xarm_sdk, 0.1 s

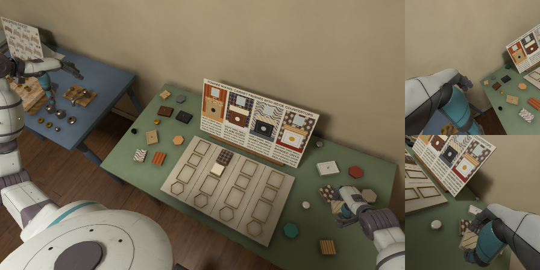R 616 -421 80, 0 0 -100, 92 39 0, 44, tips 22 25 153, 33 89 154, 9 89 154. L 439 673 484, 0 1 -100, -100 0 0, 119, tips 21 14 152, 34 -129 154, 9 -130 154. Base. Camera 160 -197 1143, 41 35 -84, 49 -86 -13
right.set_servo_cartesian([615.5, -420.6, 80.0, 179.8, 0.2, 112.9])
right.set_gripper_position(312)
right.move_thumb(21.7, 25.2, 153.0)
right.move_index(33.1, 89.3, 154.2)
right.move_middle(9.1, 89.3, 154.3)
left.set_servo_cartesian([438.6, 672.9, 483.8, 180.0, 0.3, -90.0])
left.set_gripper_position(850)
left.move_thumb(21.4, 13.7, 151.9)
left.move_index(33.9, -129.4, 153.7)
left.move_middle(8.9, -130.1, 154.5)
base.move(0.0, 0.0, 0.0)

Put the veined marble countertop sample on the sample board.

right.set_servo_cartesian([608.5, -367.8, 79.5, 179.9, -0.3, 121.9])
right.set_gripper_position(208)
right.move_thumb(24.5, 58.2, 143.9)
right.move_index(31.6, 73.6, 150.6)
right.move_middle(7.9, 72.9, 149.3)
left.set_servo_cartesian([438.6, 673.0, 483.8, 180.0, 0.3, -90.0])
left.move_thumb(21.4, 13.6, 151.9)
left.move_index(33.1, -129.5, 153.6)
left.move_middle(9.0, -130.1, 154.5)
base.move(-0.2, 0.0, 0.0)
